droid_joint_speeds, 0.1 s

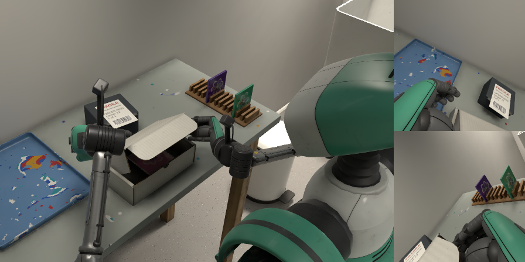R joints 45 41 -65 127 -26 -95 160, 533 -121 964, 91 32 -28, 33 -94 0, 0, tips 16 39 124, 20 53 125, 4 52 125, -12 57 121, -26 50 109. L joints 54 44 -31 116 52 -77 101, 569 112 1046, 23 -77 -59, -83 -47 30, 91, tips 15 7 125, 21 -99 125, 4 -100 126, -13 -100 122, -27 -96 106. Torso joints 228. Base. Camera -78 606 1732, 47 -61 -63, -74 -66 8

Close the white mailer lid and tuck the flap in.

[0.00, 0.00, 0.00, 0.00, 0.00, 0.00, 0.00, 1.00, 0.000, 0.000, 0.000, 0.000, 0.000, 0.000, 0.000, 0.000, 0.000, 0.000, 0.000, 0.000, 0.000, 0.000, 0.000, 0.47, -0.54, -0.27, -0.85, 0.45, -0.18, -0.68, 0.06, 0.000, 0.000, 0.000, 0.000, 0.000, 0.000, 0.000, 0.000, 0.000, 0.000, 0.000, 0.000, 0.000, 0.000, 0.000, 0.000, 0.000, 0.000, 0.00]
